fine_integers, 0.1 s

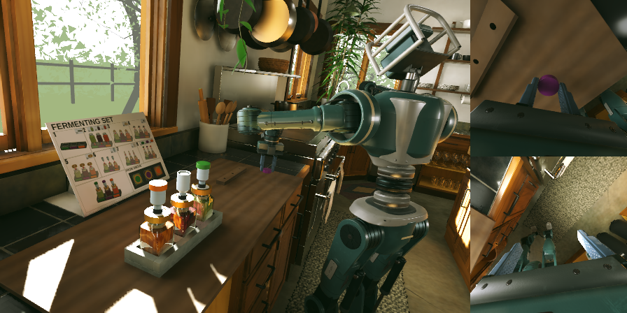R 364 -202 254, 0 0 -100, 0 -100 0, 110. L 409 259 66, 0 0 -100, -38 -92 0, 39. Base. Camera -646 973 476, 85 -44 -28, -43 -90 11
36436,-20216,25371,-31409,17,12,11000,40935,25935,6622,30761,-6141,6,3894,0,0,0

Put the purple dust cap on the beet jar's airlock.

36413,-20206,25407,-31410,16,6,11000,39475,28023,11814,30853,-6094,-41,2909,5,-1,1
